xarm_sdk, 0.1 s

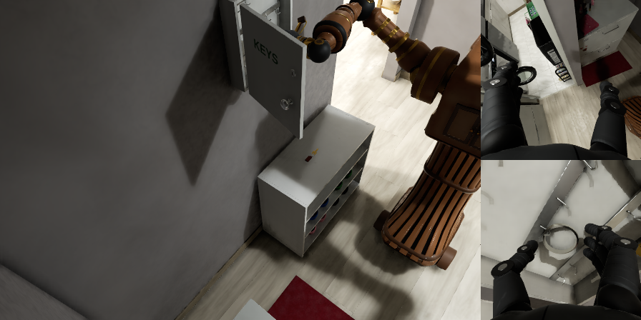R 418 -743 1466, -1 -100 -7, -64 6 -77, 76, tips 0 -48 145, 23 46 146, 0 46 147, -23 46 146. L 394 604 1482, 75 -8 -65, -38 -87 -33, 126, tips 0 76 145, 23 -74 147, 0 -74 147, -23 -74 147. Camera 1311 30 2216, -41 -47 -78, -66 74 -10
right.set_servo_cartesian([417.7, -742.9, 1465.7, -95.0, -39.6, -177.2])
right.set_gripper_position(510)
right.move_thumb(0.0, -47.6, 145.0)
right.move_index(23.0, 45.5, 146.5)
right.move_middle(0.0, 45.7, 147.1)
right.move_ring(-23.0, 45.8, 146.3)
left.set_servo_cartesian([393.7, 604.1, 1482.3, -153.2, -43.0, -42.4])
left.set_gripper_position(850)
left.move_thumb(0.0, 75.8, 144.9)
left.move_index(23.0, -74.1, 146.5)
left.move_middle(0.0, -74.1, 146.5)
left.move_ring(-23.0, -74.1, 146.5)

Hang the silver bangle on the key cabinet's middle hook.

right.set_servo_cartesian([421.0, -711.0, 1468.5, -95.0, -39.6, -177.2])
right.set_gripper_position(517)
right.move_thumb(0.0, -48.0, 144.9)
right.move_index(23.0, 45.5, 146.4)
right.move_middle(0.0, 46.1, 147.1)
right.move_ring(-23.0, 46.2, 146.2)
left.set_servo_cartesian([393.8, 604.9, 1481.9, -153.3, -43.0, -42.4])
